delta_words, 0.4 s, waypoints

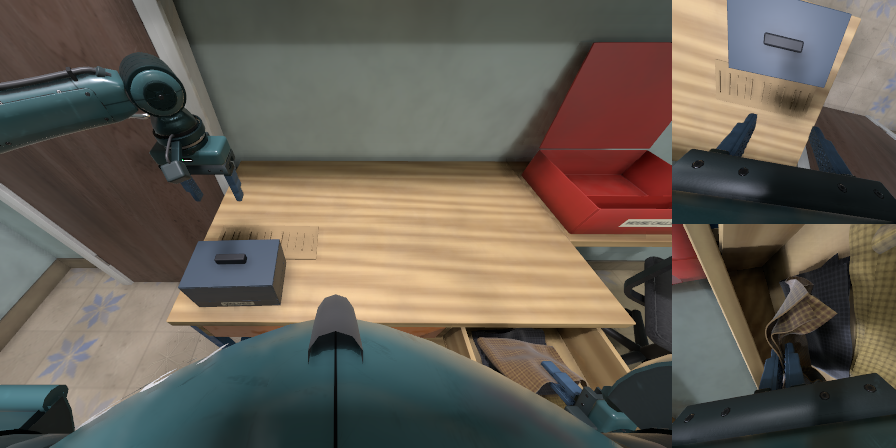R 435 562 95, -1 49 87, -2 87 -49, 5. L -239 322 363, 0 99 10, -100 0 0, 73. Base. Head 0 49. Camera 1297, 0 75 66, 100 0 0

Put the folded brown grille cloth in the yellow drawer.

R down 21 near 18 tipnear 8 close 5 B500500500
